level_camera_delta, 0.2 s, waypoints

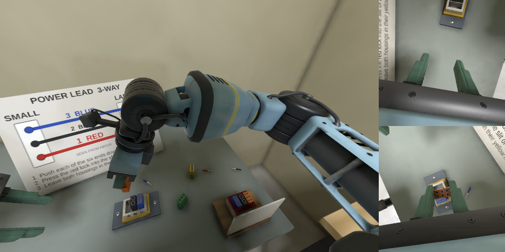R -164 291 195, -44 90 -5, -12 0 99, 27. L -301 304 117, 34 89 32, 33 20 -92, 46. Base. Camera 424, 0 59 81, 100 0 0

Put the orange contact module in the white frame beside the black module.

R492519484500482500495 L500500500 B500500500
